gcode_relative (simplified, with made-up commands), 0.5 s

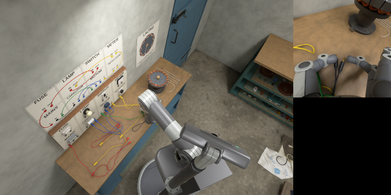R 636 -14 850, 72 -28 -64, -25 -96 14, 26, tips 0 -26 158, 30 121 161, 0 24 160, -30 121 160. Base. Camera -119 443 2381, 47 -26 -85, -38 -92 7

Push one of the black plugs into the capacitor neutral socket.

G91 G1 X-0.8 Y-6.6 Z-3.7 A0.0 B0.0 C0.0 S25.0
M100 (thumb) 0.0 1.7 -0.2
M100 (middle) 0.0 -2.0 -0.3
